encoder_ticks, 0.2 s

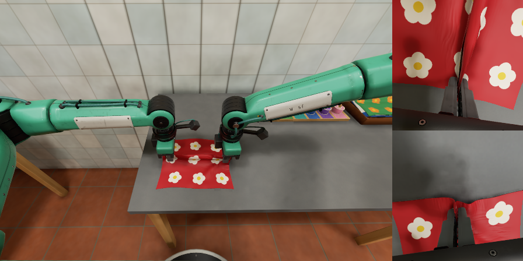R joints 110 30 -120 119 -84 65 -9, 472 -103 26, 0 0 -100, -100 -4 0, 3. L joints 85 34 -92 118 84 -87 -4, 477 94 25, 0 0 -100, -100 -4 0, 3. Torso joints 523. Base. Head 0 46. Camera 136 0 515, 70 0 -72, 0 -100 0
3295,2385,680,3399,1093,2784,1947,3,3020,2437,996,3386,3002,1053,1999,3,523,0,0,2048,2050,2568

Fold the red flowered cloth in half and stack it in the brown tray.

3310,2390,694,3401,1114,2801,1939,0,3034,2437,1010,3388,3022,1038,2000,1,523,0,0,2048,2050,2568
